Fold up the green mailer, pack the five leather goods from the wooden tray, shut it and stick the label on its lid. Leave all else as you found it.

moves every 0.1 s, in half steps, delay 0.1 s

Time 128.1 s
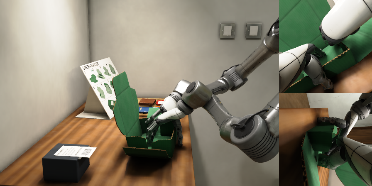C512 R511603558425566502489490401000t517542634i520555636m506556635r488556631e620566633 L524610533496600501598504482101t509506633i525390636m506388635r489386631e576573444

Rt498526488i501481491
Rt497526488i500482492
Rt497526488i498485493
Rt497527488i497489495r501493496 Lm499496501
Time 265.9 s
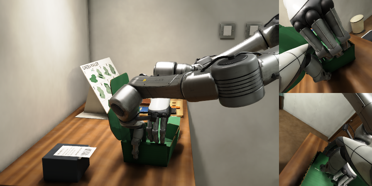C512 R517590492498600498470497405038t514524634i525579635m506578635r489579631e572548589 L497604494500600501478500402048t514480634i525416635m506415635r488417631e553528418

Ri500499500 L497504494497502501500t498511500i499485499m500485499r501485499
L497502494t498511500i499485499m500485499r500490500
Rm500506504 L499500495t498510500i500487499m500494500
L499500497500502500500t499506500i500498500m500500501
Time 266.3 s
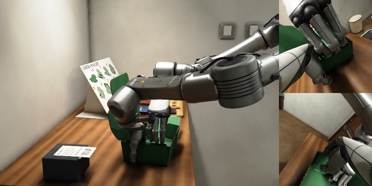C512 R517590492498600498470497405037t514524634i525577635m507577635r489579631e572548589 L496606492500600500477500403081t511494634i524397635m506396634r489399631e553529418

Li501505501m500504501
Lm500504500
Rm500507503 Li500503501m500504500
hold
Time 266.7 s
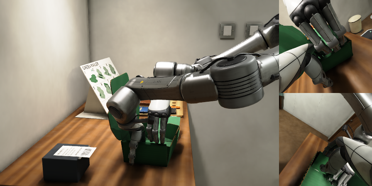C512 R517590492498600498470497405037t514524634i525577635m507577635r489579631e572548589 L496606491500600500476500403087t510500634i525397635m506396635r489397631e553529418

Li500501500
R503518506 L500500500m500503501
hold
hold
